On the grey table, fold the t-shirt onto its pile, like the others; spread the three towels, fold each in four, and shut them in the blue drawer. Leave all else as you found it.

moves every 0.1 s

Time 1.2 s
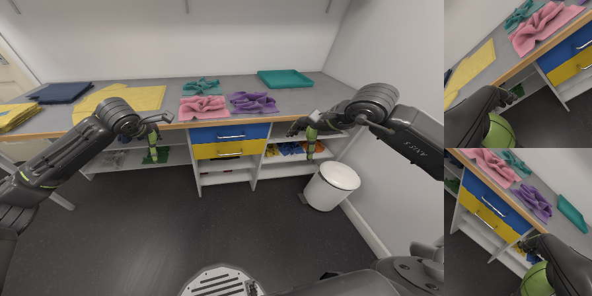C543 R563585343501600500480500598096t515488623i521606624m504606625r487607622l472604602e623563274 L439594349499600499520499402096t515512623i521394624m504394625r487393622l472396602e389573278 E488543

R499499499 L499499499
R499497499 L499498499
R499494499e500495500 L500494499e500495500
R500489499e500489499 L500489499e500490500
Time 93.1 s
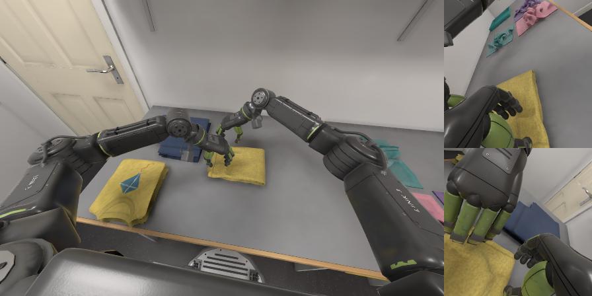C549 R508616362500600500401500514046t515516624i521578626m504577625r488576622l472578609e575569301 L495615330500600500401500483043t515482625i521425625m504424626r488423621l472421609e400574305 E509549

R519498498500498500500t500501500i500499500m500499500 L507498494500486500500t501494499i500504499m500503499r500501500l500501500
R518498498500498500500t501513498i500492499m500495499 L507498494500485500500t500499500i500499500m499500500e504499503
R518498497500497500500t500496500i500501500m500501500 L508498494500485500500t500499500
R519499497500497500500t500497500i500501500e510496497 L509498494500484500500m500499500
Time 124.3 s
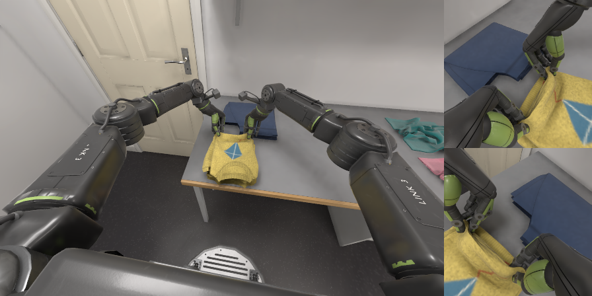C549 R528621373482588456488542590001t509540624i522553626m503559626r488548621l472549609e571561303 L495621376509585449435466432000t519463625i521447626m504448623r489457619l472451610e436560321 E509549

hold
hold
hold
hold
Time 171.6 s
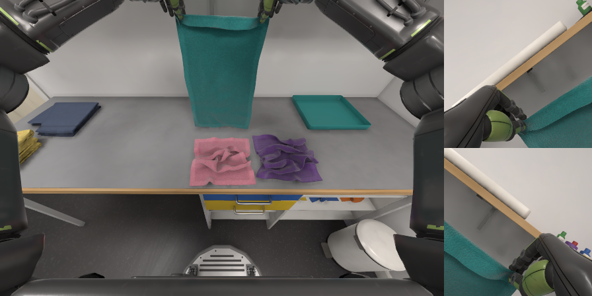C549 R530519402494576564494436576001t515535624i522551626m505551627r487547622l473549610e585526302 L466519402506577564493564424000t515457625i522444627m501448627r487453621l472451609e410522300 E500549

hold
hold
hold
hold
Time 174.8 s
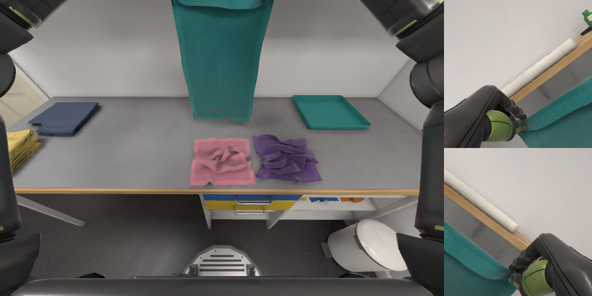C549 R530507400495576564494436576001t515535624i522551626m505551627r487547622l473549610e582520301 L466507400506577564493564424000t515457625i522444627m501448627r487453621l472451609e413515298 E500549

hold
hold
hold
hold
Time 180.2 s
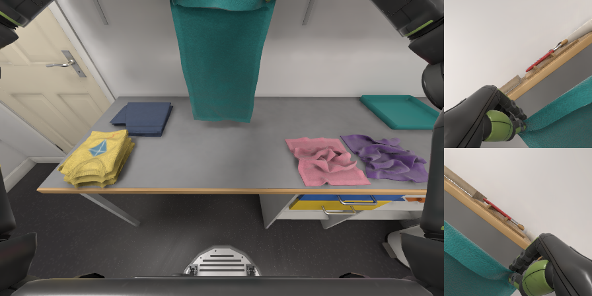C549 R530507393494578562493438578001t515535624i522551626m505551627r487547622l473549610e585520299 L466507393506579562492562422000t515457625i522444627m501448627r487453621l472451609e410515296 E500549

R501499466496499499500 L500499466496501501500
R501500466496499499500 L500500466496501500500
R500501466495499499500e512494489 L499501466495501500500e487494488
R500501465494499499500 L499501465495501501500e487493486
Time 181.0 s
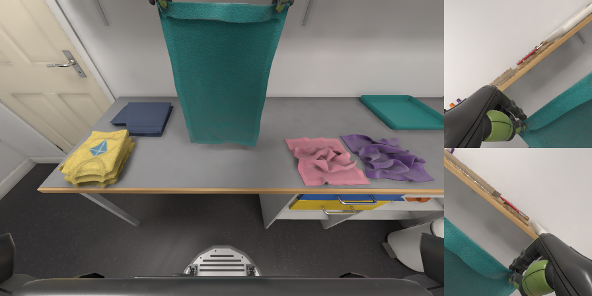C549 R530509363495586550490450586001t515535624i522551626m505551627r487547622l473549610e596516290 L466509363506586550489550414000t515457625i522444627m501448627r487453621l472451609e398512286 E500549

R500503460494498499500 L500503460493501501500e491495487
R500502459494499499500e509493488 L499503460493501500500e491494486
R501502459493499499500e508492488 L499503459494501501500
R500503456493499499500e508494488 L499503456494502501500
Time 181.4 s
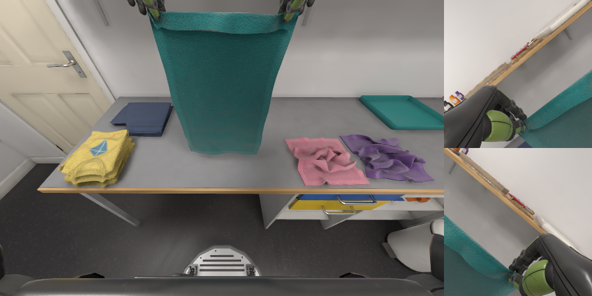C548 R530511345494591542488458590001t515535624i522551626m505551627r487547622l473549610e600514286 L466511345506590542487543410000t515457625i522444627m501448627r487453621l472451609e394510281 E500549

R500504453493499499500e507495489 L500504453493502501500
R500504451493498499500e507494488 L500504451493501501500
R501505450493498499500e507493487 L500505451493501502500
R501507454493499498500 L500506454493501502500
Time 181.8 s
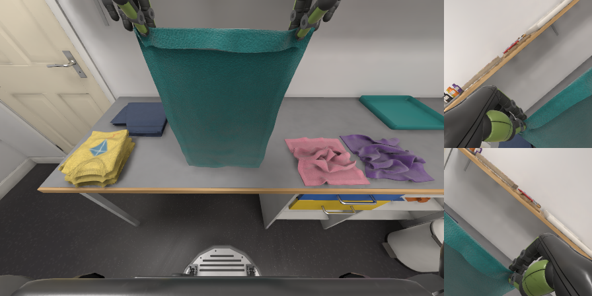C548 R530513324494594534486466593001t515535624i522551626m505551627r487547622l473549610e604512280 L466514325505594533485534407000t515457625i522444627m501448627r487453621l472451609e390508275 E500549

R500508461493499498500 L500508460493501501500
R500510473493499499500 L499510473494501501500
R500513483494499499500 L499513484494501501500
R500521492495499499500 L500521492494501501500
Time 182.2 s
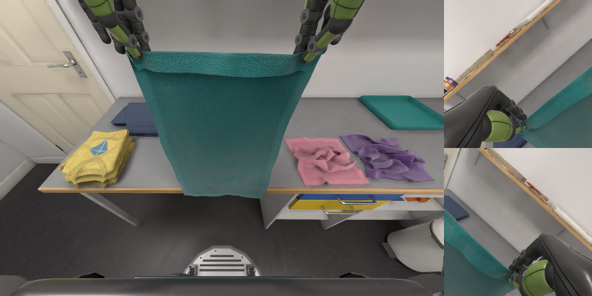C548 R530519314495597526484474595001t516535624i522550626m505551626r487547622l473549610e605511279 L466519314505597525483526405000t515457625i522444627m501448627r487453621l472451609e389508272 E500549

R501528497495499499500 L500528497495501501500
R501529501495500499500 L500529501496500501500
R500526505496500499500 L500526505496500501500e496508503
R500522514497500499500 L500522514497500501500
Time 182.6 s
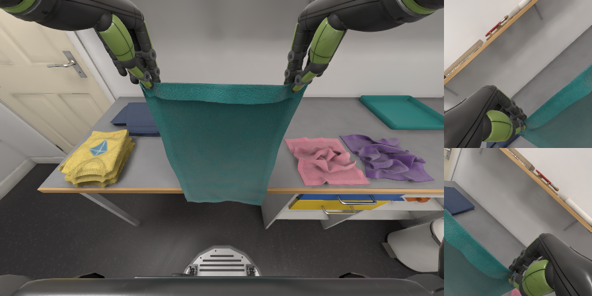C548 R530531315496598520483480597001t515535624i522550626m505550626r487547622l473549610e607516280 L466531316504598520483520404000t515456625i522444627m501448627r487453621l472451609e387511274 E500549

R500519523e502511506 L500519524
R501519529498500499500 L500518530498500500500
R501519531498500499500 L499519532498500501500
R500521531498500500500 L499521531498499501500
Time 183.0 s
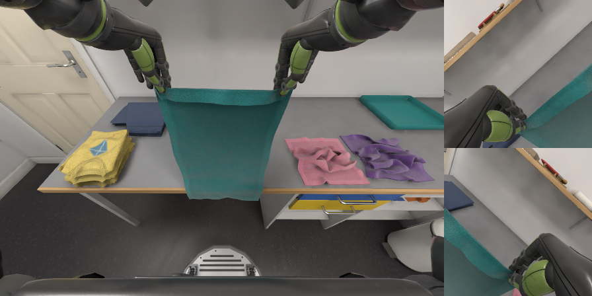C548 R530539328497598517483483597001t515535624i522550626m505550626r487547622l473549610e607521284 L466539328503599517483517403000t515456625i522444627m501448627r487453621l472451609e387516279 E500549

R500523529497500500500 L500523529498499500500
R500524527497501499500 L500524528497499500500
R500525527498501499500 L500525528497499501500e505509512
R500526528498501500500 L499526528498499501500
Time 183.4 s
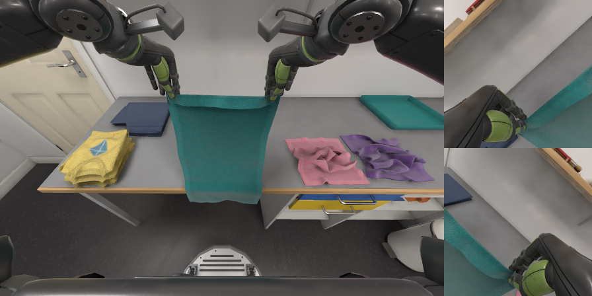C549 R530550340498599513485487598001t515535624i522550626m505550626r487547622l473549610e606527288 L466551341502599512484512402000t515456625i522444627m501448627r487453621l472451609e389521284 E500549

R501527528498501500500 L499527528498499501500
R500526527498501499500e495511509 L500526527498499500500
R500526527498501499500e494509509 L500525527498498500500
R500525526498501499500 L499525526
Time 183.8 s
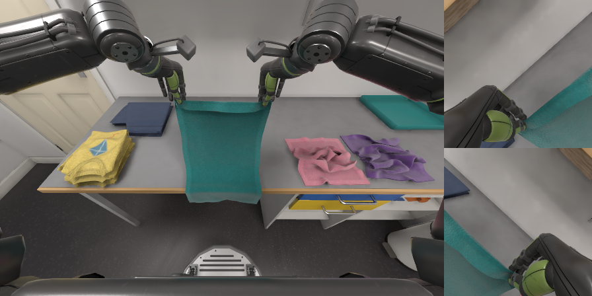C549 R530562352499600509486491599001t515535624i522550626m505550626r487547622l473549610e603532292 L466562352502600509486509401000t515456625i522444627m501448627r487453621l472451609e392526290 E500549

R501523525498501500500 L499524525499499501500
R501523524498501500500 L499523524498499501500
R500522523 L500521524498499500500
R500521522499501499500 L500521523498499500500
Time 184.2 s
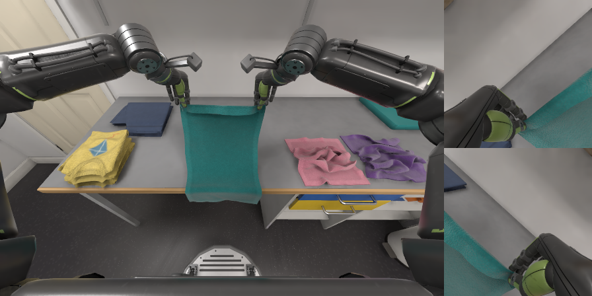C549 R530572363499600506487494599001t515534624i522550626m505550626r487547622l473549610e600537296 L466572363501600506487506401000t515456625i522444627m501448627r487453621l472451609e396531295 E500549

R501520522498501499500 L499521522e510508510
R500520521498501500500 L499520521499499501500
R500520520 L499519520499499501500
R501519519499500500500 L500518520499499500500
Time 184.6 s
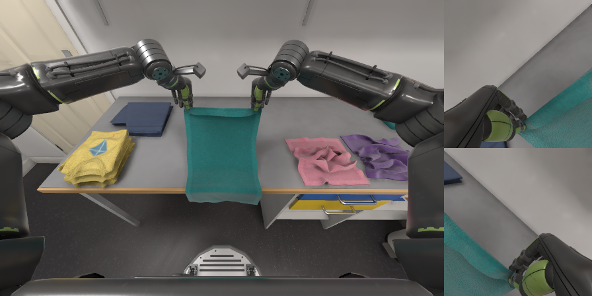C549 R530581372499600504488496599001t515534624i522550626m505550626r487547622l473549610e596542300 L466581372501600503488503401000t515456625i522444627m501448627r487453621l472451609e400534299 E500549

R501518518498501499500 L499518519498499500500
R500516518e489505507 L499517518
R500516517499500500500 L499516517499499501500
R501515516499500500500 L499515516
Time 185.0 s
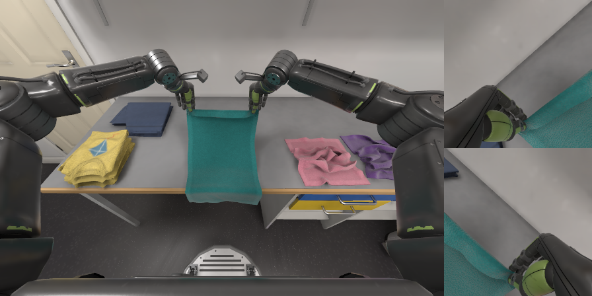C549 R530589380500600501489499599001t515534624i522550626m505550626r487547622l473549610e591545303 L466589380500600501489501401000t515456625i522444627m501448627r487453621l472451609e405539303 E500549

R501513514499501500500 L500513514499500500500
R500508507 L499508508
R500502502
hold
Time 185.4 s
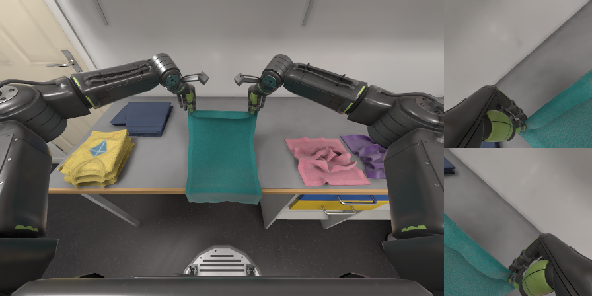C549 R530592383499600500490500600001t515534624i522550626m505550626r487547622l473549610e589547305 L466592383501600500489500401000t515456625i522444627m501448627r487453621l472451609e407541304 E500549

hold
hold
hold
hold
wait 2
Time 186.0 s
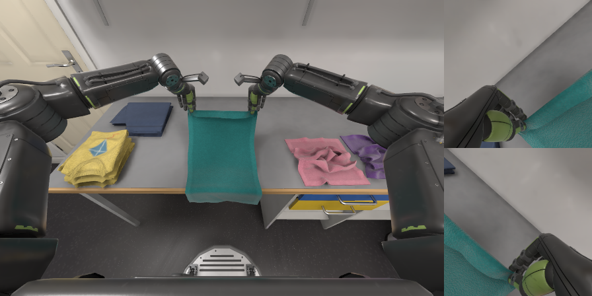C549 R530592383499600500490500600001t515534624i522550626m505550626r487547622l473549610e589547305 L466592383501600500489500401000t515456625i522444627m501448627r487453621l472451609e407541304 E500549

B503500500
B512500500
B523500500
B534500499
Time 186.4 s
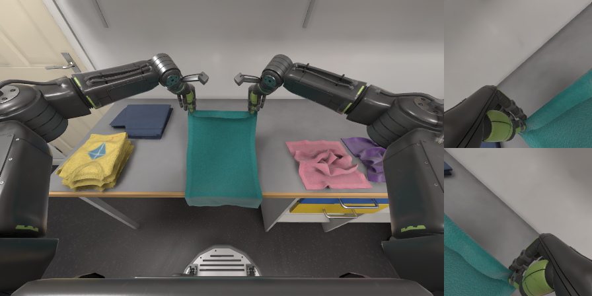C548 R530591384499600501490499599001t515534624i522550626m505550626r487547622l473549610e588547305 L466591384501600500489501401000t515456625i522444627m501448627r487453621l472451609e407541305 E500549

B541500499
B546500499
B547500500
B545500500
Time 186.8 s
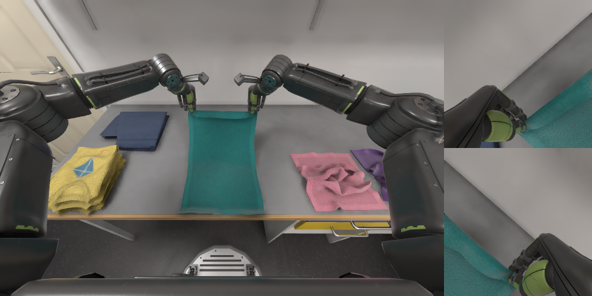C549 R530592383499600500490500599001t515534624i522550626m505550626r487547622l473549610e588547302 L466592383501600500489500401000t515456625i522444627m501448627r487453621l472451609e407541302 E500549

B540499500
B533499499
B523500499
B511500500
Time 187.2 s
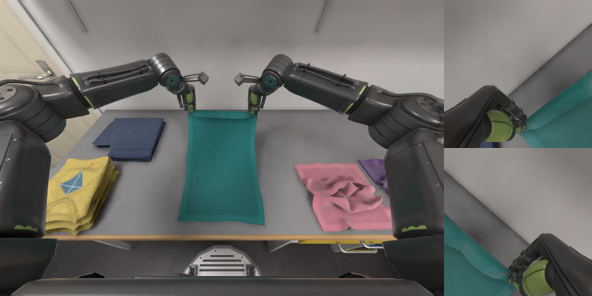C549 R530592382499600500490500599001t515534624i522550626m505550626r487547622l473549610e589547302 L466592382501600500489500401000t515456625i522444627m501448627r487453621l472451609e407541302 E500549

hold
hold
hold
hold
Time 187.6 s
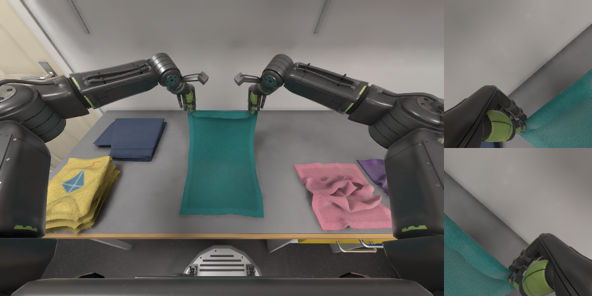C548 R530591383499600501490499599001t515534624i522550626m505550626r487547622l473549610e589547306 L466591383501600500489500401000t515456625i522444627m501448627r487453621l472451609e407541305 E500549

hold
hold
hold
hold
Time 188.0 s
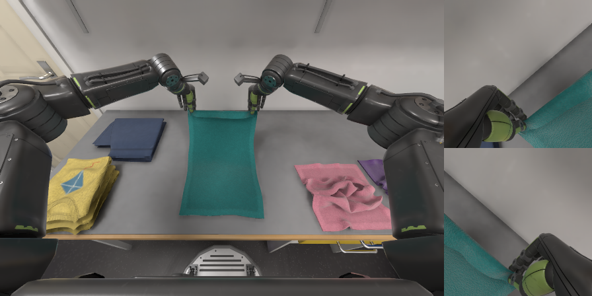C549 R530592383499600500490500599001t515534624i522550626m505550626r487547622l473549610e589547305 L466592383501600500489500401000t515456625i522444627m501448627r487453621l472451609e407541304 E500549

hold
L500499499
hold
Ri496473485
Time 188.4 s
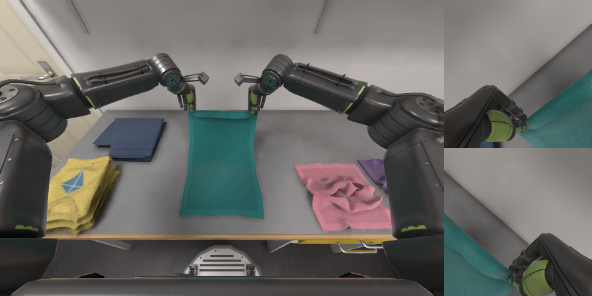C549 R530592383499600500490500600001t515534624i522550626m505550626r487547622l473549610e589547305 L466592383501600500489500401000t515456625i522444627m501448627r487453621l472451609e407541305 E500549

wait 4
R500499499
hold
R500501500 L500501500
R500507505499500500500 L500507504499500500500
R500514509498500500500 L499514509
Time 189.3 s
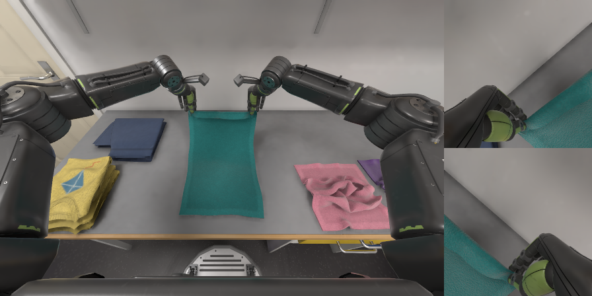C549 R530594385499600499490501599001t515534624i522550626m505550626r487547622l473549610e587548306 L466594385501600499489499401000t515456625i522444627m501448627r487453621l472451609e408542305 E500549

R500519511498500499500 L499518512498500501500
R500520512498500499500 L500521512497499501500
R500523511497500500500 L500523511
R500524510497500500500 L500524510498500501500
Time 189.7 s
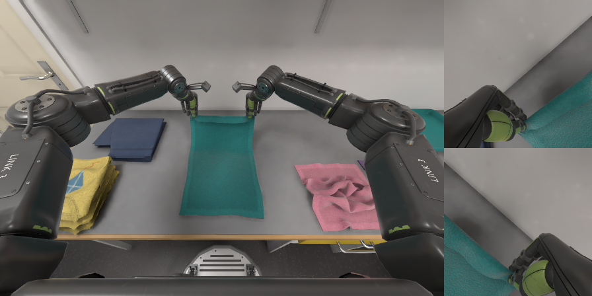C549 R530605390500600495490505599001t515534624i522550626m505550626r487547622l473549610e582552308 L466605390500600495489495401000t515456625i522444627m501448627r487453621l472451609e413547308 E500549

R500525509498500499500 L499524508497500501500
R500525507498500499500 L499525507
R500524506498500500500 L500524506498500500500
R500522505498500500500 L500522505e514511504
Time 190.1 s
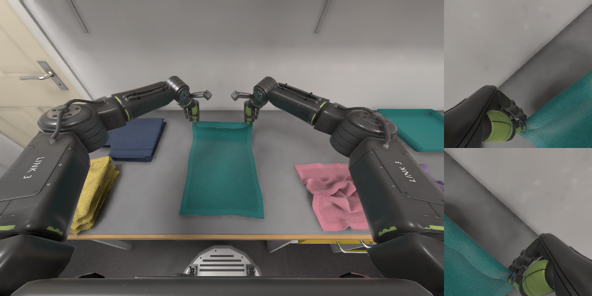C549 R530616393501600491490509599001t515534624i522550625m505550626r487547622l473549610e576558310 L466616393499600491489491401000t515456625i522444627m501448627r487453621l472451609e419554310 E500549

R500519503 L500519503499500500500
R501515501499500499500 L499515501499500501500
R501507500 L500507500
R500501499500500500500 L499500499500500500500
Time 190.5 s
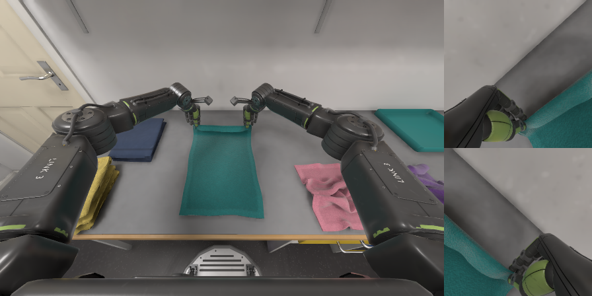C549 R530622394501599490490510599001t515534624i522550625m505550626r487547622l473549610e573562310 L466621394499599490489490401000t515456625i522444627m501448627r487453621l472451609e423557311 E500549

hold
hold
L500499499
hold
hold
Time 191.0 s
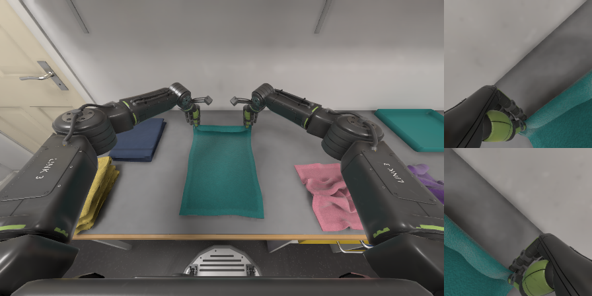C549 R530622394501599490490510599001t515534624i522550625m505550626r487547622l473549610e573562310 L466621394499599490489490401000t515456625i522444627m501448627r487453621l472451609e422557311 E500549

hold
hold
B506500500
B515500500
B520500500
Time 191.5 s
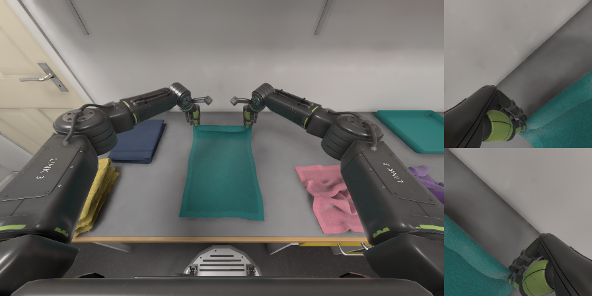C548 R530621395501600490490510599001t515534624i522550625m505550626r487547622l473549610e573562311 L466621395499600490489490401000t515456625i522444627m501448627r487453621l472451609e423557311 E500549

R500502502 B516500501
hold
hold
hold
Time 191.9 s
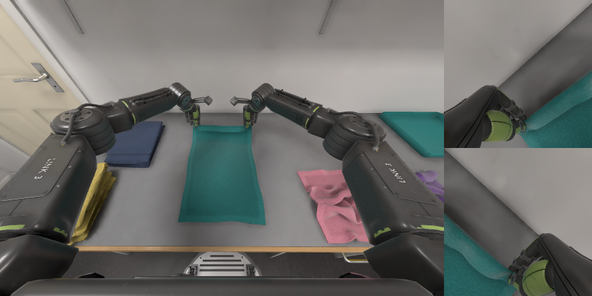C549 R529621393501599490490510599001t515534624i522550625m505550626r487547622l473549610e574562309 L466621393499599490489490401000t515456625i522444627m501448627r487453621l472451609e422557310 E500549

hold
hold
hold
hold
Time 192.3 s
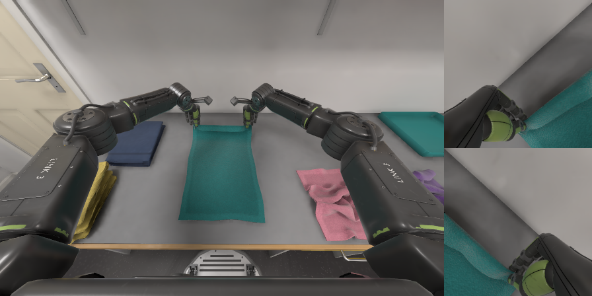C549 R530622394501599490490510599001t515534624i522550625m505550626r487547622l473549610e573562310 L466622394499599490489490401000t515456625i522444627m501448627r487453621l472451609e423557311 E500549

hold
hold
hold
R500499499 L500499499
